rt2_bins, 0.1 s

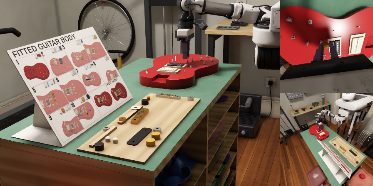R 617 -158 969, 0 1 -100, -8 100 1, 20. Base. Camera 70 1304 1335, 45 -83 -32, -89 -46 -5

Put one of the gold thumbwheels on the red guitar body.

0 127 124 127 127 129 136 228 128 128 128
